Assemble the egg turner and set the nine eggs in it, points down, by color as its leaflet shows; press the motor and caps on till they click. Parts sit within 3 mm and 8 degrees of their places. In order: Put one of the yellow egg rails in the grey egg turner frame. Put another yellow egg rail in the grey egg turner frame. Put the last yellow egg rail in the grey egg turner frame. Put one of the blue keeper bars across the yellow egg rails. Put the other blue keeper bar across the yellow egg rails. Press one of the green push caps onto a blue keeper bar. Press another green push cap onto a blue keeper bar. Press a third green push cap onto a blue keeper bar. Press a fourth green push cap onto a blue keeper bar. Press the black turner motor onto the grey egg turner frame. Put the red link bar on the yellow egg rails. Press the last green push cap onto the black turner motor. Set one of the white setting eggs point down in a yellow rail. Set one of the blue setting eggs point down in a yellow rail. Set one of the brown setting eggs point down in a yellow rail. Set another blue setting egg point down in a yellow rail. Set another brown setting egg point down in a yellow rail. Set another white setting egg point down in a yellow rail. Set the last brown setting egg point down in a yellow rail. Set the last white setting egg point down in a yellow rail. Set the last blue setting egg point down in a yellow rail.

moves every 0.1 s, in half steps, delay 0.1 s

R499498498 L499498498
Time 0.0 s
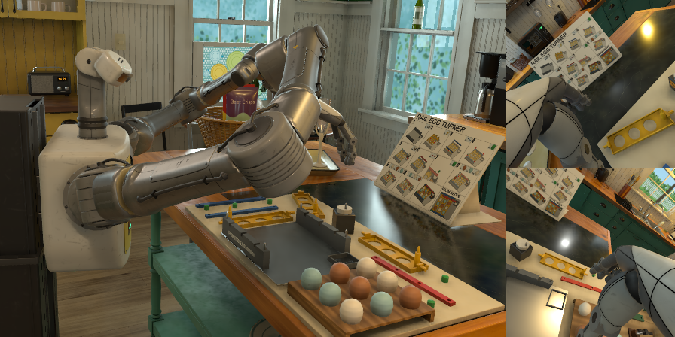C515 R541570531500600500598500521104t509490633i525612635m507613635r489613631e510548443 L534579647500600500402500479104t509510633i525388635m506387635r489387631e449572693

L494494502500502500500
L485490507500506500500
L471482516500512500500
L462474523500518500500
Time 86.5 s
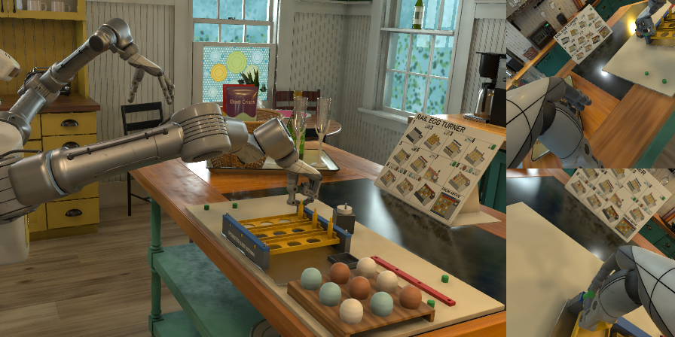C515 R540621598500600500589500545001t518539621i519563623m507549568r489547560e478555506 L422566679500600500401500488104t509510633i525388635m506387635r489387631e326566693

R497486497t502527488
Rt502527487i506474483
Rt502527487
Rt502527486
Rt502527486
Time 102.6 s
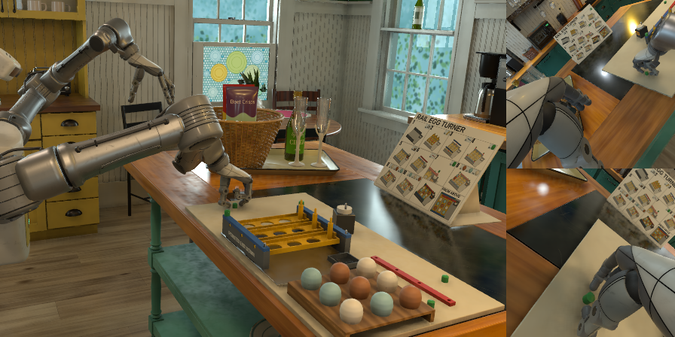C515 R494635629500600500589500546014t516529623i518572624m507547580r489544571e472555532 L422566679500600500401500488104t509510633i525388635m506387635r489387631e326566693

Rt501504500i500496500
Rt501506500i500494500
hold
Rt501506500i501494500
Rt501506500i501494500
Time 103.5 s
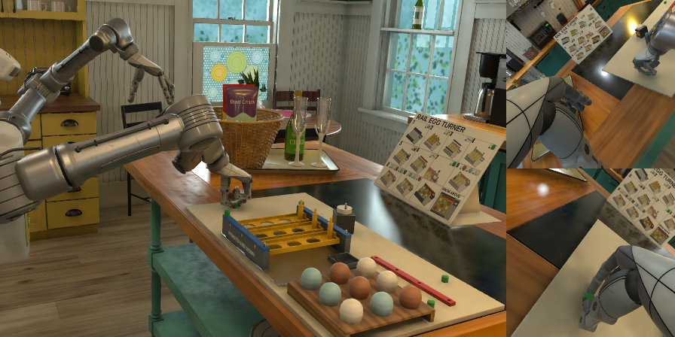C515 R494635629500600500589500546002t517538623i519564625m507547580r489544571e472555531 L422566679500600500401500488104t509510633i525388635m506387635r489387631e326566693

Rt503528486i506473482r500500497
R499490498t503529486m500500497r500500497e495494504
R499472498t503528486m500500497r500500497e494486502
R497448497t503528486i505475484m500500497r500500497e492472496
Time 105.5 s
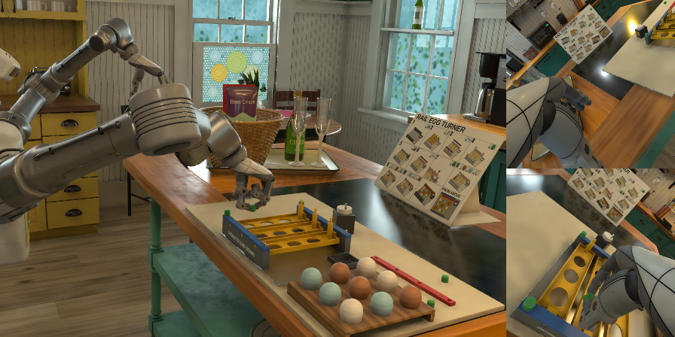C515 R507613560501600501589499545001t518538622i519563623m507549568r489546560e466541461 L422566679500600500401500488104t509510633i525388635m506387635r489387631e326566693

R522494391498500501500t503528486
R520496395t503528486
R518498405t503528486
R514504429t503528486
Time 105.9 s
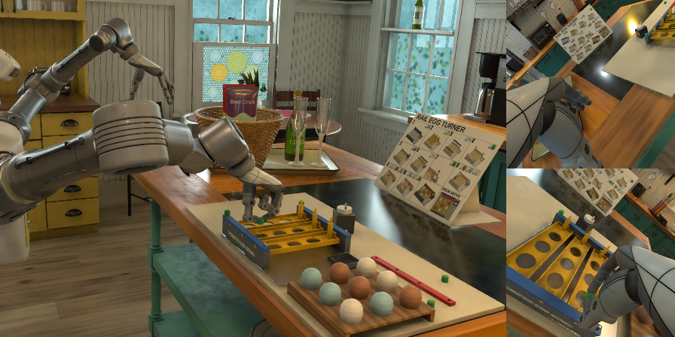C515 R512612537500600500589499545001t518539622i519563623m507549568r489546560e457545442 L422566679500600500401500488104t509510633i525388635m506387635r489387631e326566693

R507518461t503528486
R501520486t503528486
R499510496t503528486
Rt503528486
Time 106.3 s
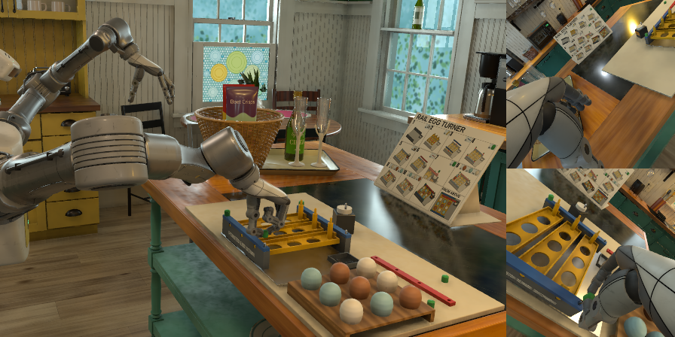C515 R514615526500600500589500545001t518539622i519563623m507549568r489546560e452549435 L422566679500600500401500488104t509510633i525388635m506387635r489387631e326566694

Rt504528486
R497498500t504529486
R498504501t504529486
R500516500t504528486
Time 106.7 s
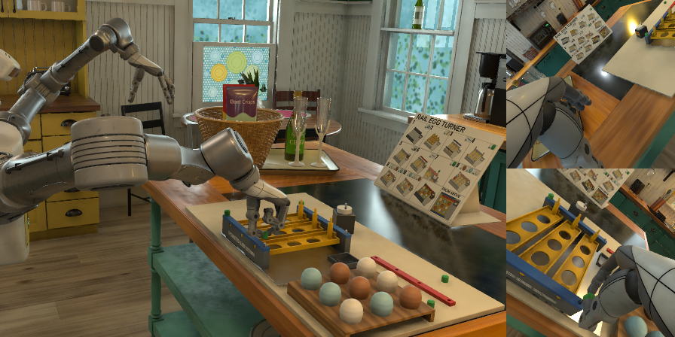C515 R514615526500600500589500545001t518539622i519563623m507549568r489546560e452549435 L422566679500600500401500488104t509510633i525388635m506387635r489387631e326566693

R500522500t504528485
R500520500t504528485
R497512500t504528486
R497504500t504528486
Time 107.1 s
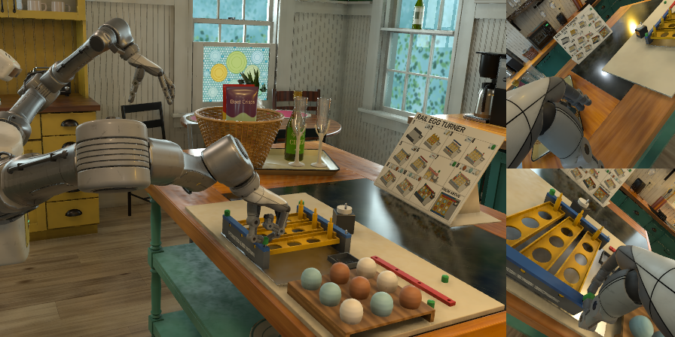C515 R514619527500600500589500545001t518539622i519563623m507549568r489546560e454550435 L422566679500600500401500488104t509510633i525388635m506387635r489387631e326566693

Rt504528486
Rt504528486
Rt504528486
Rt504528486
Rt504528486
Rt504528486i505475485
Rt504528486
Rt504528486
Rt504528485
Rt504528485
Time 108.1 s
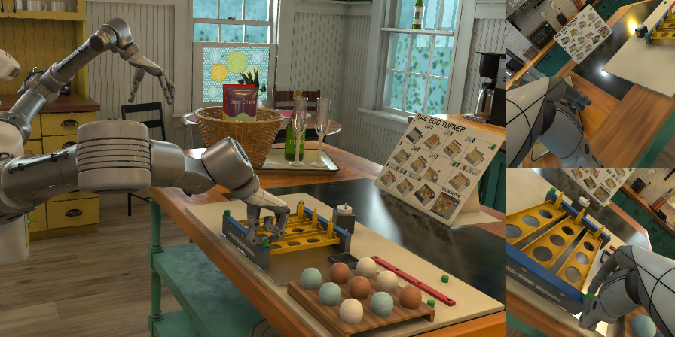C515 R514620527500600500589500545001t518539622i519563623m507549568r489546560e454550435 L422566679500600500401500488104t509510633i525388635m506387635r489387631e326566693

R497500500t504528485
R497506500t504528486
R497512500t504528486e506498508
R497516500t504528486e506498508
R499520498t504528486
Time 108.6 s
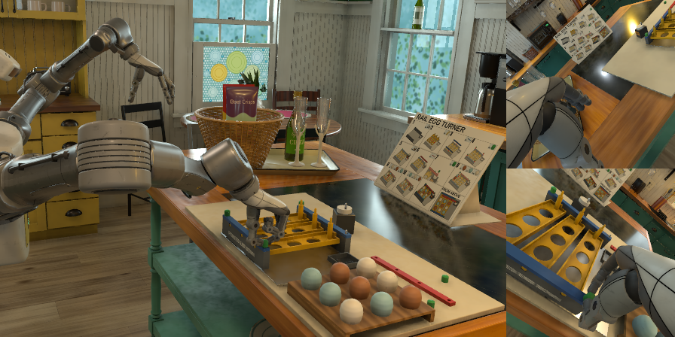C515 R514621527500600500589500545001t518539621i519563623m507549568r489546560e454550436 L422566679500600500401500488104t509510633i525388635m506387635r489387631e326566693

Rt504528486
Rt503528488i506474483
Rt503528488
Rt503528488
Rt503528487
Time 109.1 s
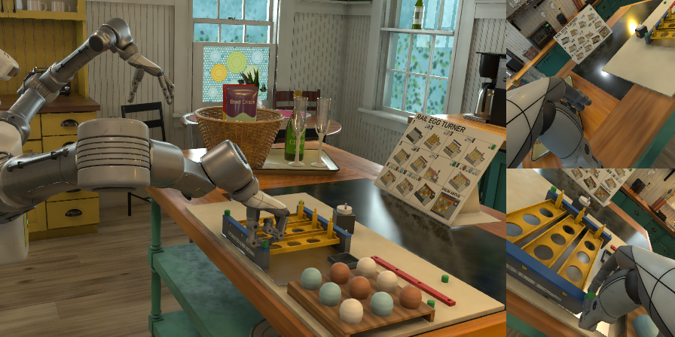C515 R514621527501600500589499545001t518539621i519563623m507549568r489546560e454550436 L422566679500600500401500488104t509510633i525388635m506387635r489387631e326566694

R497508500t503528487
R497500500t503528488
R497492500t503528487
R497486500t503528487
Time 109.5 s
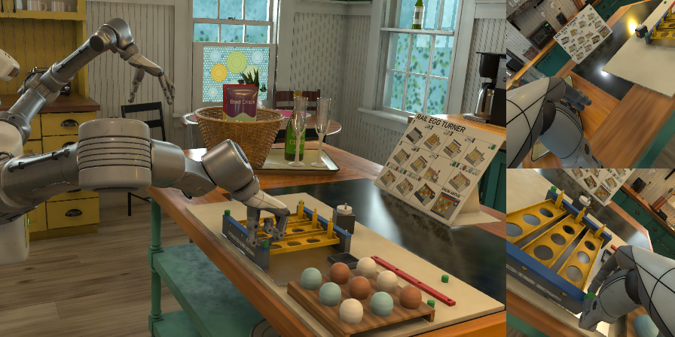C515 R514621527500600500589500545001t518538621i519563623m507549568r489546560e454550436 L422566679500600500401500488104t509510633i525388635m506387635r489387631e326566694

R496488498t504529486
Rt504529485
Rt504528485
Rt503528485
Rt503528485
R499494498t503528485
R499496498t502522490i504479488
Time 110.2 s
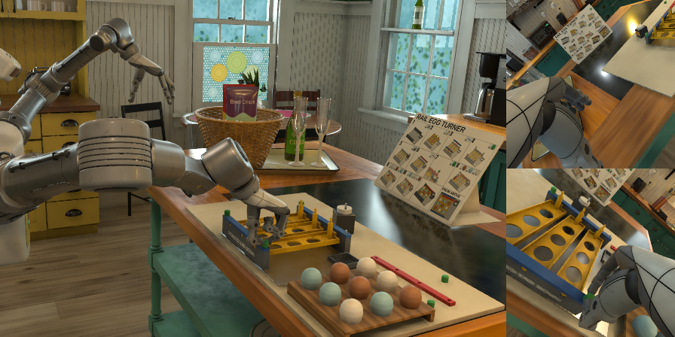C515 R514621527500600500589500545001t518539622i519563623m507549568r489546560e454550436 L422566679500600500401500488104t509510633i525388635m506387635r489387631e326566693

Rt501508497i502492497
Rt500499500i499500500
Ri499500500
Ri499500499
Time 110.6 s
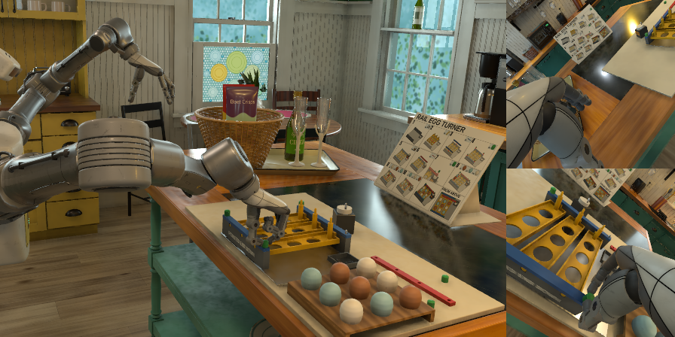C515 R514620527500600500589500545003t517537623i519564624m507549568r489546560e454550436 L422566679500600500401500488104t509510633i525388635m506387635r489387631e326566693

Rt500500499i500500499
Rt500498500i500502499
Rt499493499i499506499m500499504r500499503
Rt499492500i499508499m500498507r500498506
Rt499495500i499505500m500498508r500497507
Rt500499500m500500507r500499506
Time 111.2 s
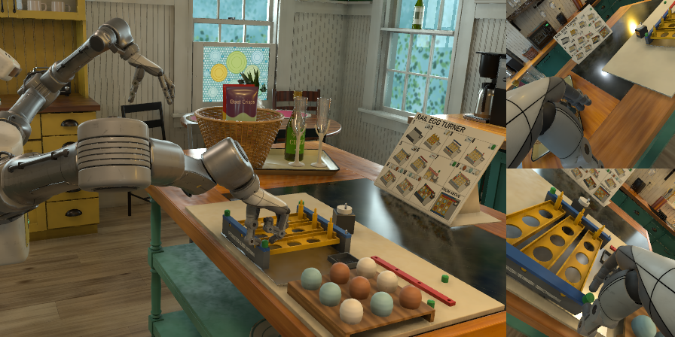C515 R514620527500600500589500545012t516531622i518571623m507547571r489545563e454550436 L422566679500600500401500488104t509510633i525388635m506387635r489387631e326566693

Ri500499501m500500505r500500505
Rr500500503
Rm500500502
Rr500500501
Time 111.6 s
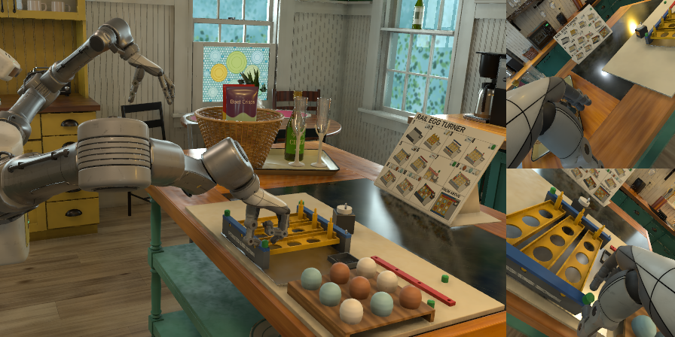C515 R514620527500600500589500545013t516530622i518572624m507547579r489543571e454550436 L422566679500600500401500488104t509510633i525388635m506387635r489387631e326566693

R497496500
R497480500
R499458498
R499432498
R497418500
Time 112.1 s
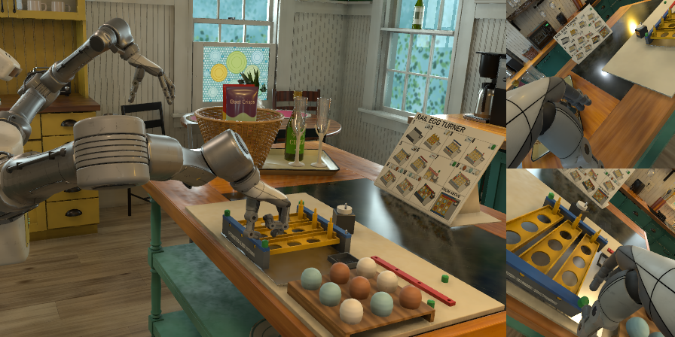C515 R514614527500600500589500545014t516530622i518572624m507547580r489544571e453549435 L422566679500600500401500488104t509510633i525388635m506387635r489387631e326566693

R497430500
R497450500e495480507
R499474498
R499490498
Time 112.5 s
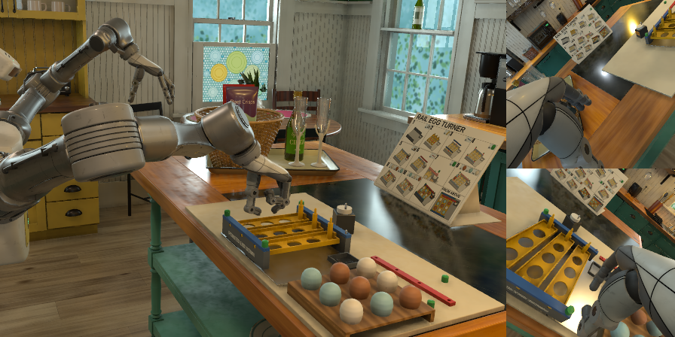C515 R514601527500600500589500545013t516530622i518572624m507547580r489544571e450545435 L422566679500600500401500488104t509510633i525388635m506387635r489387631e326566693

hold
hold
B502497500
B507490500
B514479500
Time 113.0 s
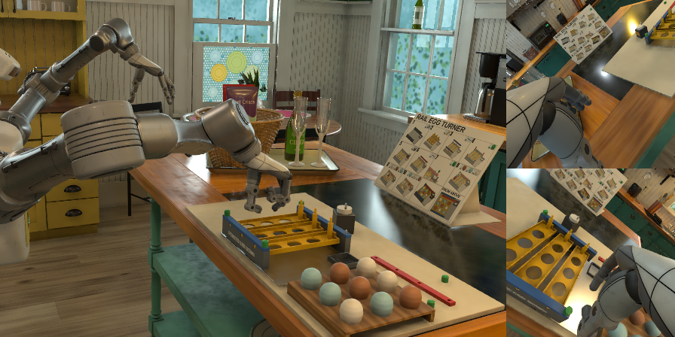C515 R514600527500600500589500545013t516530622i518572624m507547580r489544571e451544435 L422566679500600500401500488104t509510633i525388635m506387635r489387631e327566693

B520467500
B526458500
B531452500
B533449500
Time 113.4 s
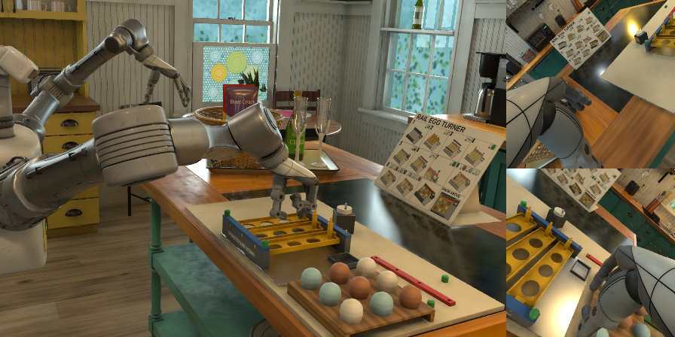C515 R530601517500600500589500545013t516530622i518572624m507547580r489544571e464544427 L438566669500600500401500488104t509510633i525388635m506387635r489387631e340566685

B533448500
B532450500
B530454500
R497496500 B526460500
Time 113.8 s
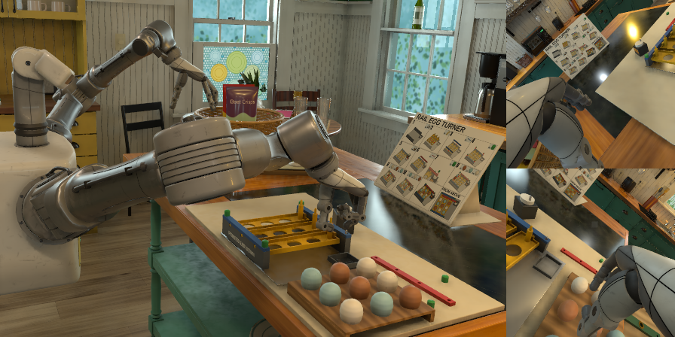C515 R553601504500600500589500545013t516530622i518572624m507547580r489544571e486544414 L461566656500600500401500488104t509510633i525388635m506387635r489387631e362566672

B519469500
B512480500
hold
hold
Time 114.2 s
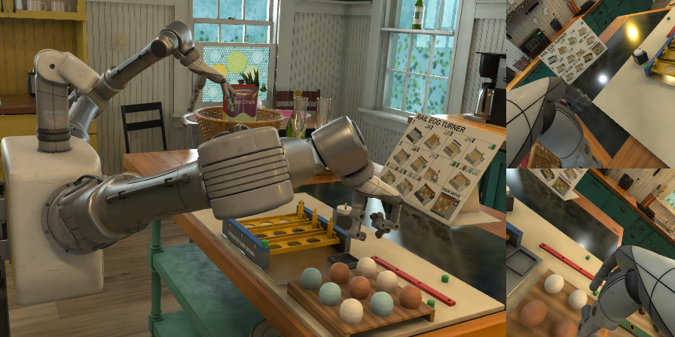C515 R565601496500600500589500545013t516530622i518572624m507547580r489544571e500544405 L473566648500600500401500488104t509510633i525388635m506387635r489387631e376566664

hold
hold
hold
hold
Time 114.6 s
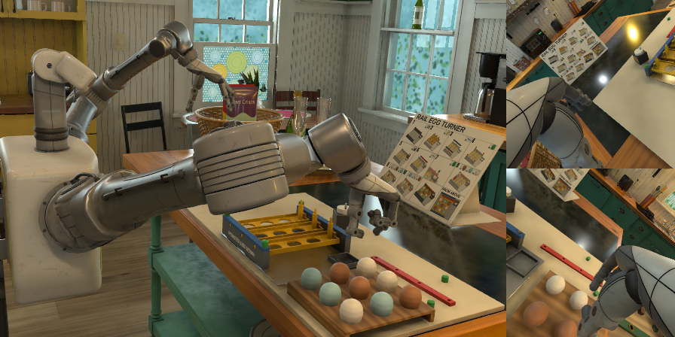C515 R564601497500600500589500545013t516530622i518572624m507547580r489544571e501544405 L472566649500600500401500488104t509510633i525388635m506387635r489387631e376566664

hold
hold
hold
hold
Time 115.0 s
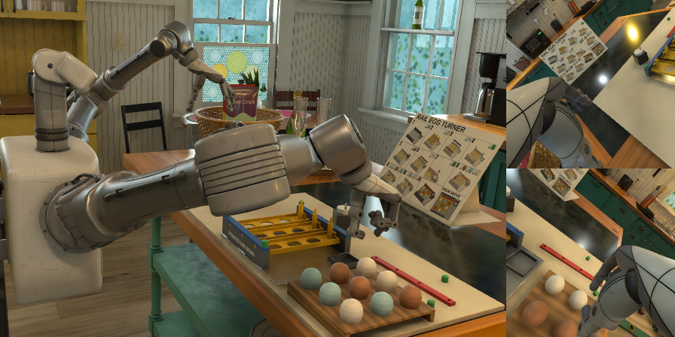C515 R564601497500600500589500545013t516530622i518572624m507547580r489544571e501544405 L472566649500600500401500488104t509510633i525388635m506387635r489387631e377566664

R512506505500502500500
R529512513500504500500
R549520525500508500500
R565528535500510500500
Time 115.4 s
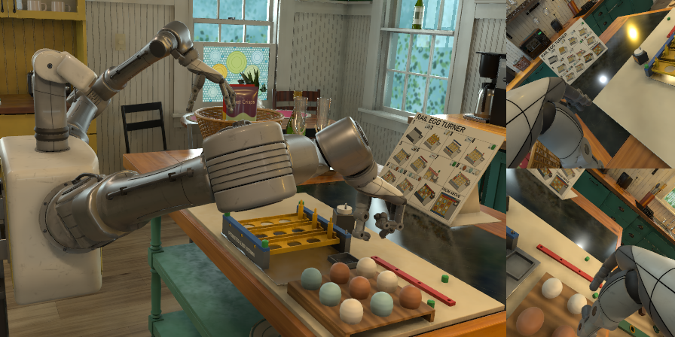C515 R569603499500600500590500543013t516530622i518572624m507547580r489544571e503544408 L472566649500600500401500488104t509510633i525388635m506387635r489387631e376566664

R577534540502512499500
R584538542500512497500e552504579
R585538544500512497500
R585536544500514497500
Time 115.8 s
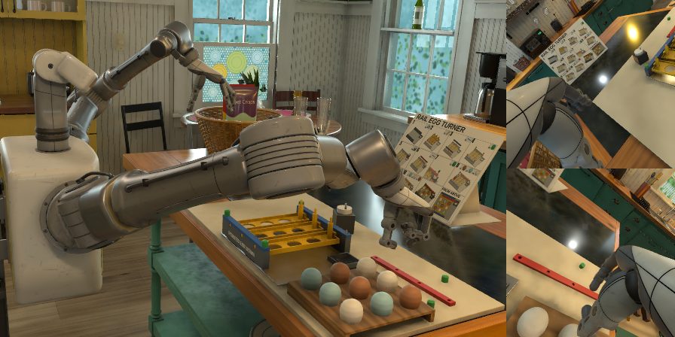C515 R586611508499600499594501535013t516530622i518572624m507547580r489544571e513544422 L472566649500600500401500488104t509510633i525388635m506387635r489387631e377566664

R585538544500514497500
R585538544500512497500e544528591
R580534540502512496500e538530588
R570528535502512496500e532534580
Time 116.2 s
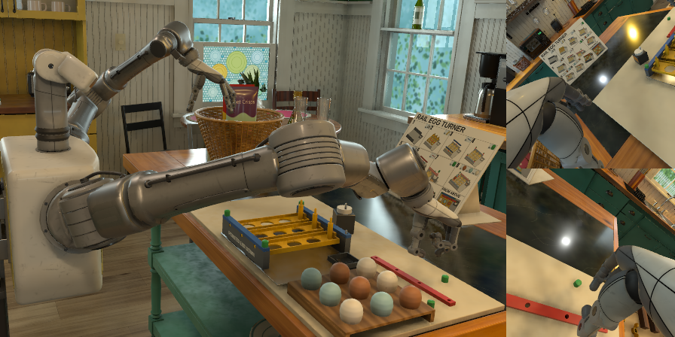C515 R605619517498600499596502526013t516530622i518572624m507547580r489544571e523549440 L472566649500600500401500488104t509510633i525388635m506387635r489387631e376566664

R552522525500508497500e524534563
R532514517500506497500e514524545
R515504506
R503498500
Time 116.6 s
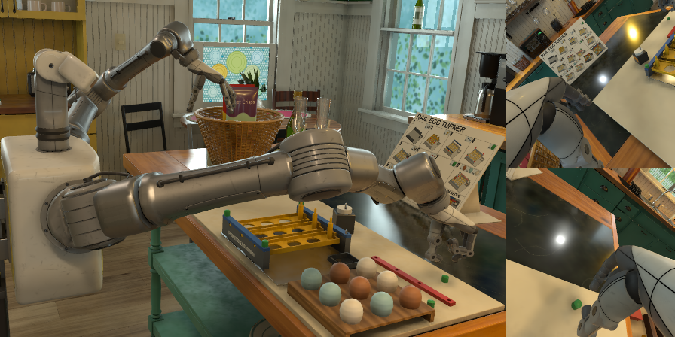C515 R615624523499600500598501521013t516530622i518572624m507547580r489544571e528554453 L472566649500600500401500488104t509510633i525388635m506387635r489387631e376566663

hold
hold
hold
hold
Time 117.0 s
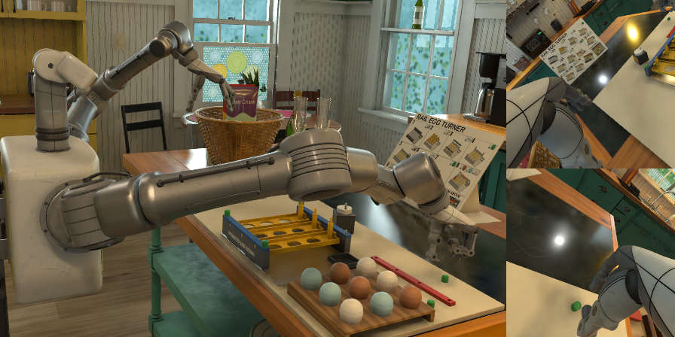C515 R615624523500600500598500521013t516530622i518572624m507547580r489544571e529555454 L472566649500600500401500488104t509510633i525388635m506387635r489387631e376566663

R500498497
hold
hold
hold
R499512498
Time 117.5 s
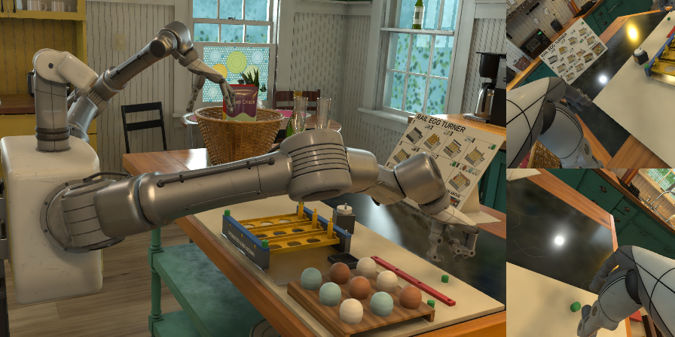C515 R616624522500600500598500520013t516530622i518572624m507547580r489544571e529555454 L472566649500600500401500488104t509510633i525388635m506387635r489387631e376566663

R497526497
R497540497
R497544497
R497536497502500499500
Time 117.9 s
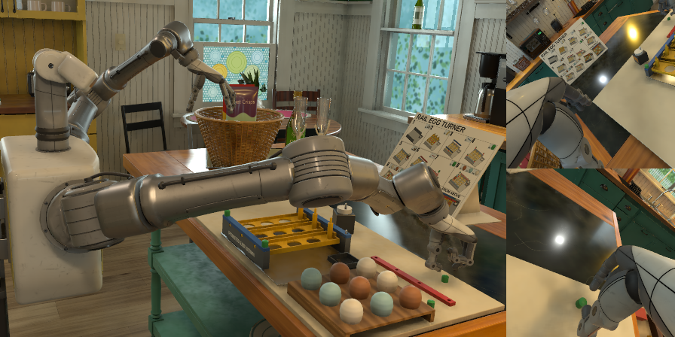C515 R616630522500600500598500521013t516530622i518572624m507547580r489544571e529557454 L472566649500600500401500488104t509510633i525388635m506387635r489387631e376566663

R497524497
R499510498
hold
hold
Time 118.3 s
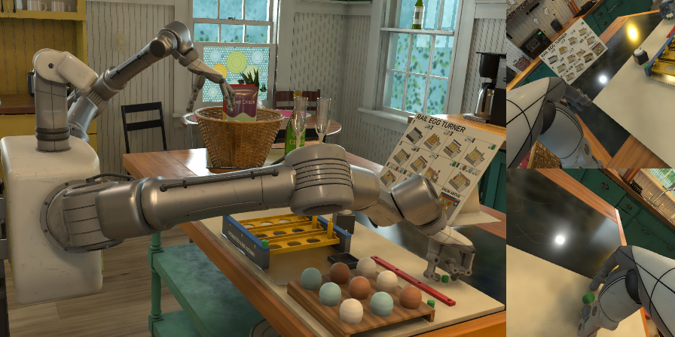C515 R616635522500600500598500521013t516530622i518572624m507547580r489544571e530560454 L472566649500600500401500488104t509510633i525388635m506387635r489387631e376566663

R497498497t500501500i500498499
Rt501504501i501494500
Rt501504500
Rt501505500i501495500
Rt501505500i501495500
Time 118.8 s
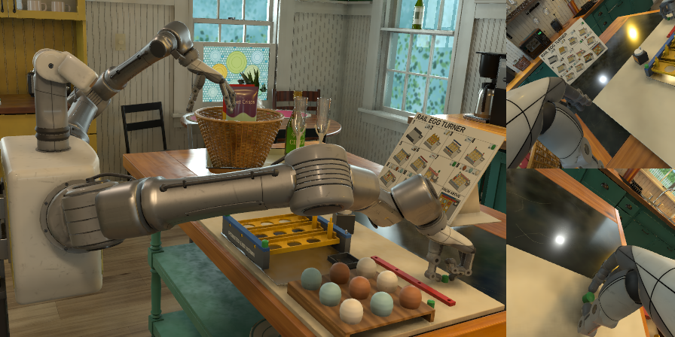C515 R616635522500600500598500521007t517533622i519567624m507547580r489544571e530561453 L472566649500600500401500488104t509510633i525388635m506387635r489387631e376566663

Rt501505500i500495500
Rt500502500i500498500
Rt501510496i502490494m500500499r500500499
Rt502521491i504480488m500500497r500500497
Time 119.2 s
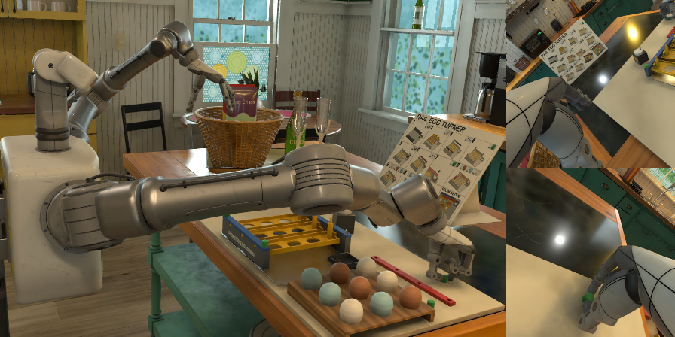C515 R616635522500600500598500521003t517536623i519564624m507547580r489544571e530560453 L472566649500600500401500488104t509510633i525388635m506387635r489387631e376566663

Rt503528486i505474482m500500496
R499496498t503527487r500500497
R499482498t503528487i505475484m500500497r500500497
R496466501t503528487m500500497r500500497e496482508
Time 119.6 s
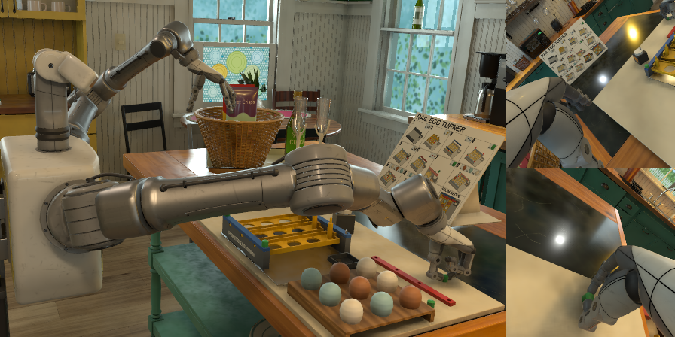C515 R616635522500600500598500521000t518538622i520562622m507547576r489544568e530560453 L472566649500600500401500488104t509510633i525388635m506387635r489387631e376566663

R479452509500496500500t503528487m500500497r500500497
R460446520500494500500t503528486m500500497r500501497
R436456532500492500500t503528486m500500497r500501497
R418468542500488500500t503528486m500500497r500501497
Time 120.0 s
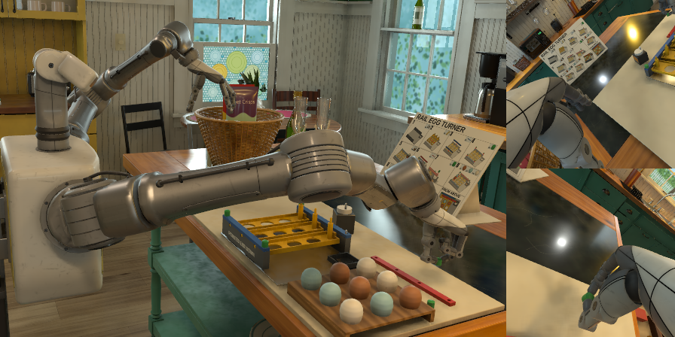C515 R610625526501600500597499523000t518538622i519562623m507547572r489544564e528555452 L472566649500600500401500488104t509510633i525388635m506387635r489387631e376566663

R410474548498486501500t503528486m500500497e489472499
R410476548500488503500t503528486m500501498r500501498e489470506
R410474548500488503500t503528486e491474508
R410472548501486502500t503528486m500501499r500501499e490474510
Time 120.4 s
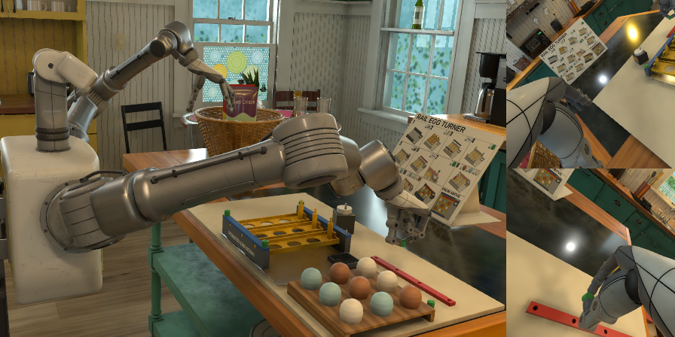C515 R591619536501600500595499532000t518538622i519562623m507548569r489546561e526548450 L472566649500600500401500488104t509510633i525388635m506387635r489387631e376566663

R410474548500486500500t503527486m500501499
R410474548498488501500t503528486
R418478545500488503500t503528486
R430486537500490503500t503528486
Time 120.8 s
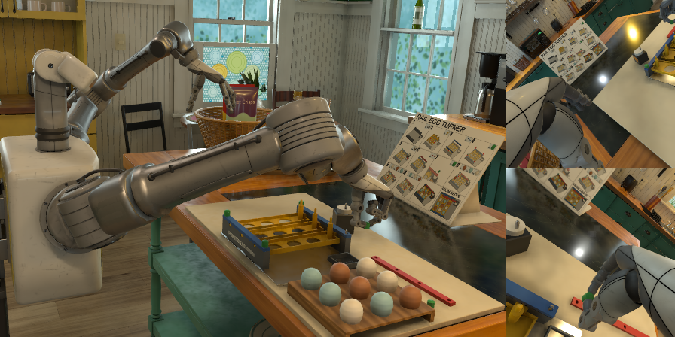C515 R572614547501600500591499541001t518538622i519562622m507549568r489546560e523542451 L472566649500600500401500488104t509510633i525388635m506387635r489387631e376566663

R454502522500494503500t503528486
R476516509t503528486
R493514501501498502500t503528486
R499506498t503528486
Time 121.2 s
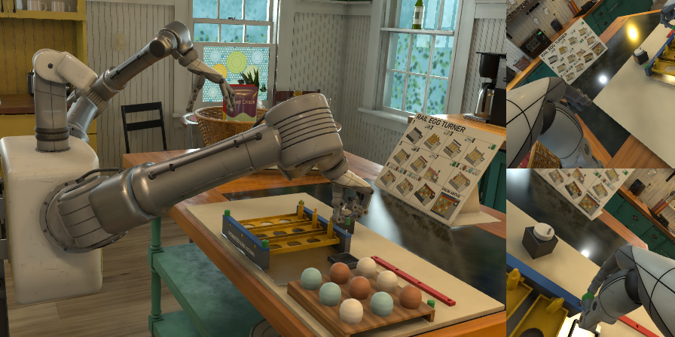C515 R564615552500600500590500545001t518538622i519562622m507549568r489546560e523541454 L472566649500600500401500488104t509510633i525388635m506387635r489387631e376566664

Rt503528486
Rt503528486
Rt503528486
R499508496t503528486
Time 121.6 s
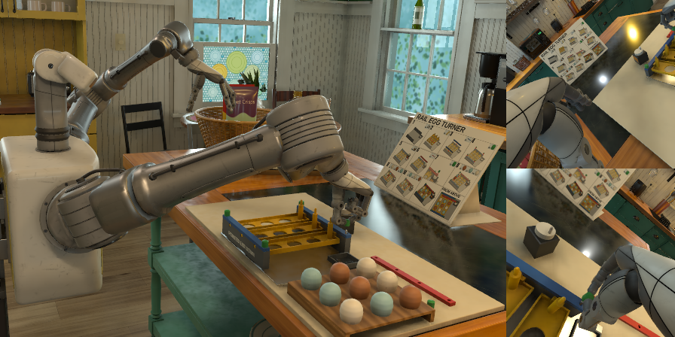C515 R564616552500600500589500545001t518538622i519562622m507549568r489546560e524542454 L472566649500600500401500488104t509510633i525388635m506387635r489387631e376566663

R501518494t503528486e504506505
R501520494t502528486
R500514497t502528486
R499508498t502528486
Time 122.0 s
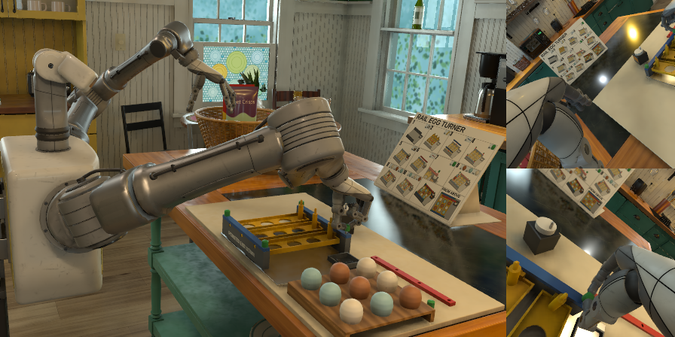C515 R564619551500600500589500545001t518538622i519562622m507549568r489546560e524543454 L472566649500600500401500488104t509510633i525388635m506387635r489387631e376566663

Rt502528486
Rt502528486
Rt502528486
Rt502528486
R499506496t502528486
R499512496t502528486
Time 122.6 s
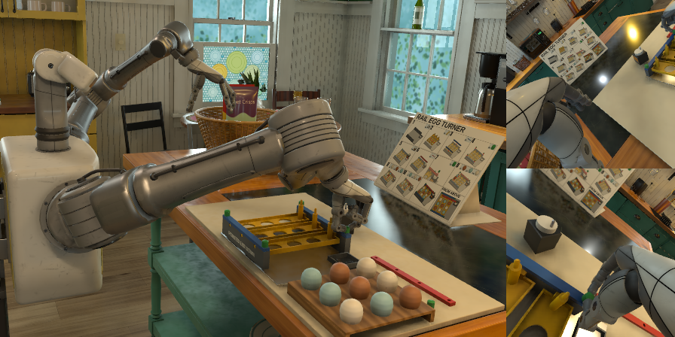C515 R564620551500600500589500545001t518538622i519562622m507549568r489546560e524544454 L472566649500600500401500488104t509510633i525388635m506387635r489387631e376566664

R499516498t502528487
R499520498t502528487
R499518498t502527487
Rt502527487i505475485
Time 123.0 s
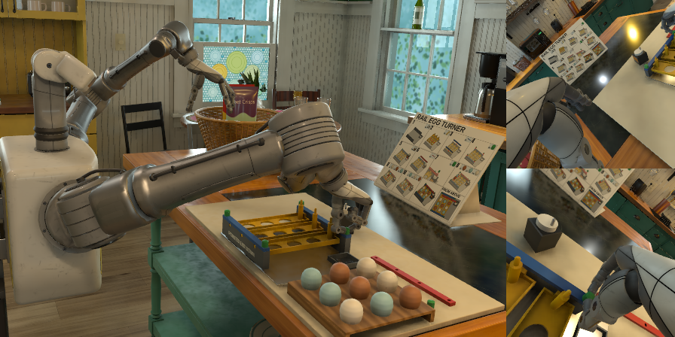C515 R564621551500600501589499545001t518538621i519562622m507549568r489546560e525545454 L472566649500600500401500488104t509510633i525388635m506387635r489387631e376566664

Rt502527487
Rt503527488i506474484
Rt503527489
R499508498t503527489
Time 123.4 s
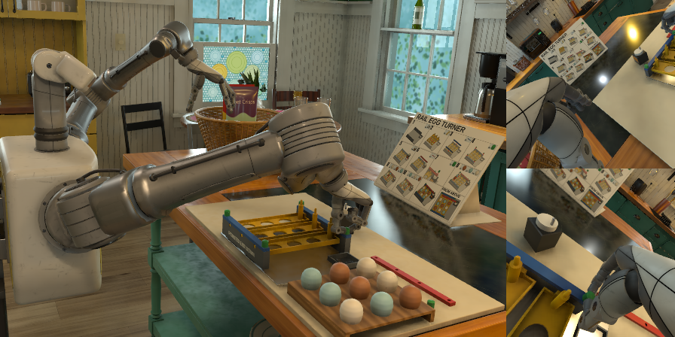C515 R564621551500600501589500545001t518538620i519562622m507549568r489546560e525545454 L472566649500600500401500488104t509510633i525388635m506387635r489387631e377566664

R499500498t503527489
R499494498t503527488
R499488498t503527488
Rt503528487
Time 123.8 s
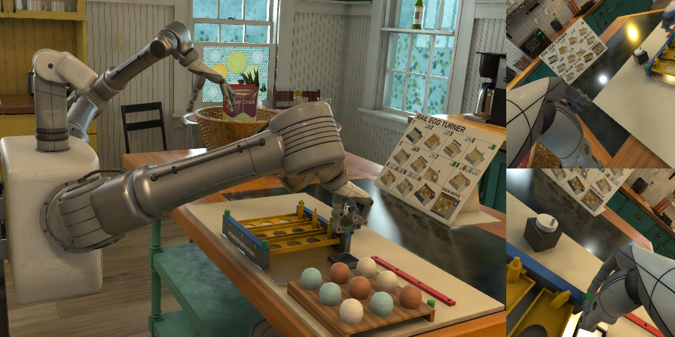C515 R564621551499600500589501545001t518538622i519562623m507549568r489546560e525544454 L472566649500600500401500488104t509510633i525388635m506387635r489387631e377566664

Rt503526488i505477485
Rt503528486i505475483
Rt503528486i506475483
Rt503528486
R497496497t503528486
R499498498t502522490i504480488
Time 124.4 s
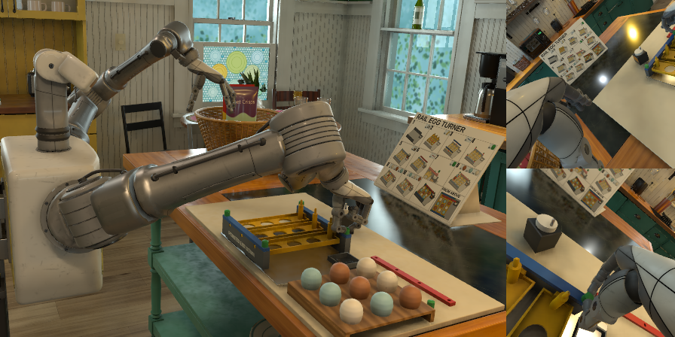C515 R564621551500600500589500545001t518538622i519562623m507549568r489546560e525544454 L472566649500600500401500488104t509510633i525388635m506387635r489387631e376566663

Rt501507498i502492497
Rt500499500i500500501
Ri499500500
Rt500500499i499500499
Rt500500499i500500499
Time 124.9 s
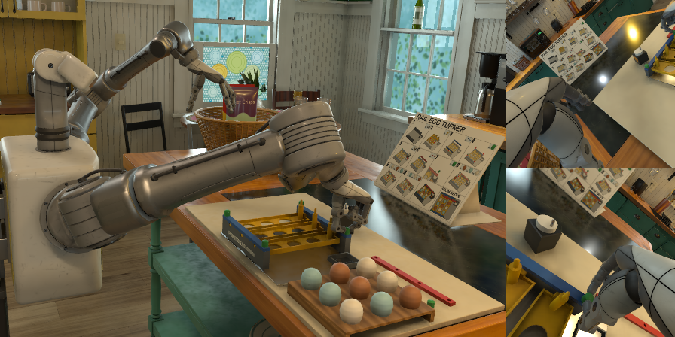C515 R564620551500600500589500545004t517536622i519564624m507549568r489546560e525544454 L472566649500600500401500488104t509510633i525388635m506387635r489387631e376566663

Rt500498500i500502499
Rt499494500i499508499m500499504r500499503
Rt499493500i499509499m500498507r500498506
Rt499496500i499505500m500498508r500497507
Rt500499500i500501501m500500507r500499506
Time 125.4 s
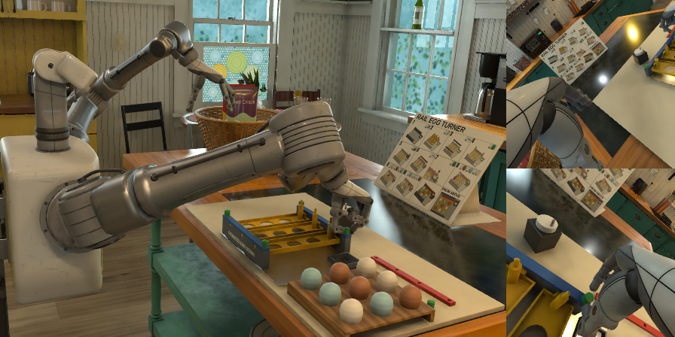C515 R564621551500600500589500545014t516529622i518572623m507547573r489544565e525544454 L472566649500600500401500488104t509510633i525388635m506387635r489387631e376566664

Rm500500505r500500505
Rm500500504r500500503
R497498497r500500502
hold
hold
